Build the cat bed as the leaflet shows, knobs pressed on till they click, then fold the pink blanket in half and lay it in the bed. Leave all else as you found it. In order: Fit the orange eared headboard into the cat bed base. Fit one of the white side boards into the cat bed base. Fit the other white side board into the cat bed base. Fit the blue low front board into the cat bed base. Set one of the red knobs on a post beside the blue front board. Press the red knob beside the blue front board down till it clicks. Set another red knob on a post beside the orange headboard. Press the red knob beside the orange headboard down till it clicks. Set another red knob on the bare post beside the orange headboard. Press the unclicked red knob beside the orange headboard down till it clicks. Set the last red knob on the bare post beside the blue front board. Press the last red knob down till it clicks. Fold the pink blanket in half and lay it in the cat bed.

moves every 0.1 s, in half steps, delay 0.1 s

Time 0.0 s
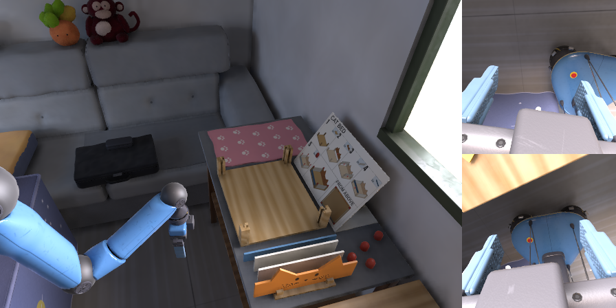C543 R503731294500600500504500400094e436694257 L464738399500600500504500400094e404705353

hold
R500494500 L500494500
R500480500e500482500 L500480500e500482500
R500464500e500464500 L500464500e500464500
R500454500e500456500 L500454500e500456500
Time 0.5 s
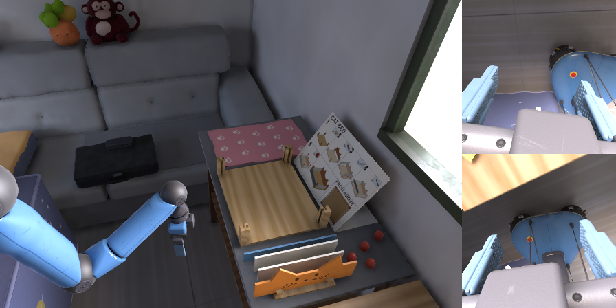C543 R503728294500600500504500400094e436692257 L464735399500600500504500400094e404703353

R498456500e500458500 L498456500e500458500
R498464500e498460500 L498464500e498460498
R500480500e498474500 L500480500e498474498
hold
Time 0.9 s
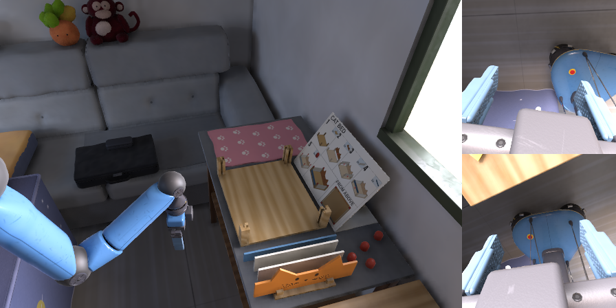C543 R503719294500600500504500400094e436683257 L464726399500600500504500400094e404694353

hold
hold
hold
hold
B501502500
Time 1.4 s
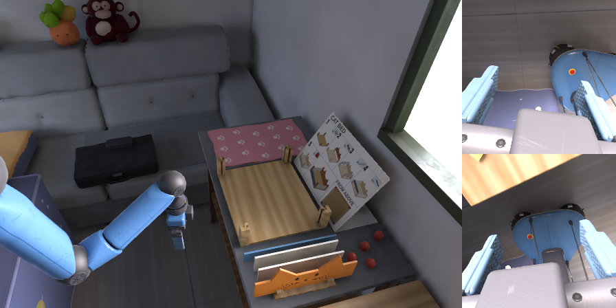C543 R503719294500600500504500400094e436682257 L464726399500600500504500400094e404693353

B503506501
B505511502
B508516504
B511522505
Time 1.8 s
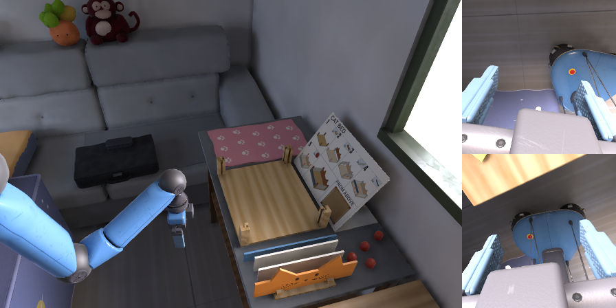C543 R504719296500600500504500400094e437682260 L464725400501600501504500400094e405693355

B513528505
B515533506
L500502502 B517538508
B520542508
